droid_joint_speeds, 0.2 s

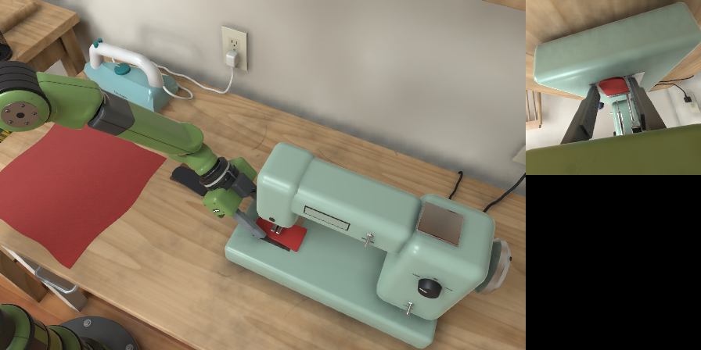R joints -7 67 73 -88 40 106, 626 -50 69, 51 -49 -71, 69 72 0, 47. Camera 469 -416 788, 21 55 -81, 94 -33 2

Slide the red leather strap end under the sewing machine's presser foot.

[0.00, 0.00, 0.00, 0.00, 0.00, 0.00, 0.52]
